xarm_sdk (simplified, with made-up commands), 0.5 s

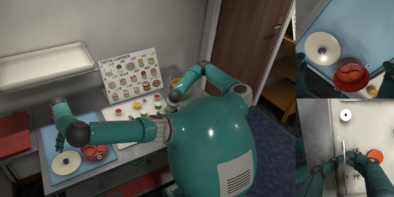R 287 63 831, 5 18 -98, 100 0 5, 6, tips 0 -11 144, 12 12 146, -12 12 146. L 371 588 910, 1 -1 -100, 71 -70 1, 126, tips 0 96 131, 12 -95 133, -12 -95 133. Base. Camera -517 538 1844, 69 -31 -65, -42 -91 -1
right.set_servo_cartesian([287.4, 63.3, 830.6, 176.8, -10.4, 90.5])
right.set_gripper_position(39)
right.move_thumb(0.0, -11.2, 144.3)
right.move_index(11.5, 11.7, 145.9)
right.move_middle(-11.5, 11.6, 145.8)
left.set_servo_cartesian([371.2, 588.0, 909.7, 179.4, -0.1, 45.4])
left.set_gripper_position(850)
left.move_thumb(0.0, 96.0, 131.0)
left.move_index(11.5, -95.4, 132.9)
left.move_middle(-11.5, -95.3, 133.3)
base.move(0.0, 0.0, 0.0)

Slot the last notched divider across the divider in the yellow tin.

right.set_servo_cartesian([287.4, 63.2, 830.8, 176.8, -10.4, 90.5])
right.set_gripper_position(0)
right.move_thumb(0.0, -7.7, 145.5)
right.move_index(11.5, 3.6, 147.0)
right.move_middle(-11.5, 4.5, 146.8)
left.set_servo_cartesian([371.2, 588.0, 909.5, 179.4, -0.1, 45.4])
left.move_thumb(0.0, 95.2, 131.9)
left.move_index(11.5, -95.2, 133.2)
left.move_middle(-11.5, -94.9, 133.3)
base.move(0.1, -0.2, 0.0)
